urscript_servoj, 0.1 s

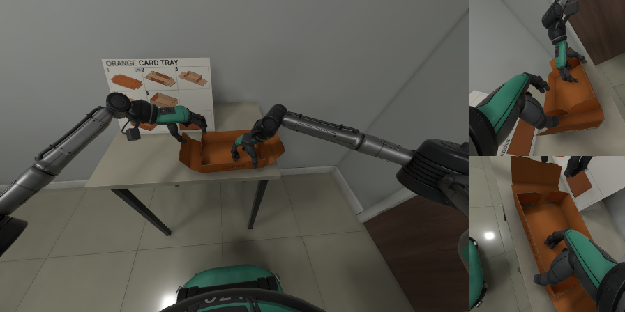R joints 71 44 -78 98 71 -62 13, 499 -93 25, -23 -7 -97, 73 65 -22, 73, tips 15 2 124, 24 91 126, 6 89 124, -10 40 66, -21 39 60. L joints 55 41 -45 88 99 -58 -53, 560 86 118, 14 -33 -93, -24 90 -36, 64, tips 15 -6 124, 24 -85 125, 6 -87 125, -10 -40 66, -21 -39 59. Torso joints 242. Camera 135 -8 490, 64 -8 -76, -10 -99 1
servoj([1.2437, 0.7603, -1.3539, 1.7047, 1.2353, -1.0772, 0.2315]) # right
rq_move(61) # right
set_thumb([0.015, 0.002, 0.124]) # right
set_index([0.024, 0.091, 0.126]) # right
set_middle([0.006, 0.089, 0.124]) # right
set_ring([-0.010, 0.040, 0.066]) # right
set_little([-0.021, 0.039, 0.060]) # right
servoj([0.9530, 0.7131, -0.7854, 1.5347, 1.7308, -1.0156, -0.9223]) # left
rq_move(84) # left
set_thumb([0.015, -0.006, 0.124]) # left
set_index([0.024, -0.085, 0.125]) # left
set_middle([0.006, -0.087, 0.125]) # left
set_ring([-0.010, -0.040, 0.066]) # left
set_little([-0.021, -0.039, 0.059]) # left
set_torso([0.242])

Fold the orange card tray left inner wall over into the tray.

servoj([1.2611, 0.6985, -1.3488, 1.5806, 1.3608, -1.1627, 0.1230]) # right
rq_move(52) # right
set_index([0.025, 0.096, 0.125]) # right
set_middle([0.006, 0.091, 0.126]) # right
servoj([0.9225, 0.7282, -0.7391, 1.4856, 1.8245, -1.0776, -1.0377]) # left
rq_move(140) # left
set_thumb([0.015, -0.019, 0.124]) # left
set_index([0.024, -0.075, 0.125]) # left
set_middle([0.006, -0.075, 0.125]) # left
set_little([-0.021, -0.039, 0.060]) # left
